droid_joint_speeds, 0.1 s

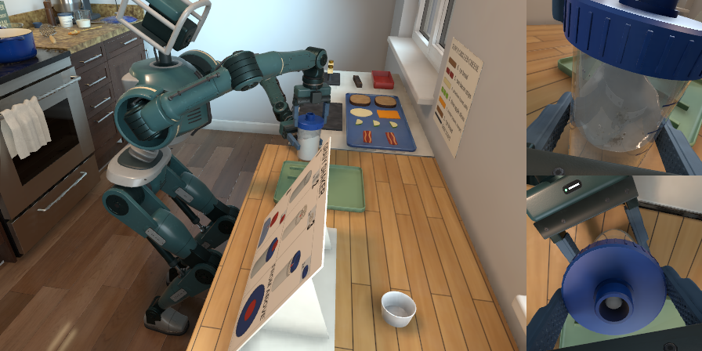R joints 119 -3 -112 64 -53 84 125, 491 55 136, 0 0 -100, 91 41 0, 91. L joints 81 55 -104 118 141 11 116, 492 54 53, 56 -80 -21, -82 -57 0, 77. Torso joints 245. Base. Camera 544 -1151 643, -15 84 -52, 98 18 1

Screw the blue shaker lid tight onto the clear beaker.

[0.00, 0.00, 0.00, 0.00, 0.00, 0.00, 0.00, 0.26, 0.00, 0.00, 0.00, 0.00, 0.00, 0.00, 0.00, 0.39, 0.000, 0.000, 0.000, 0.00]
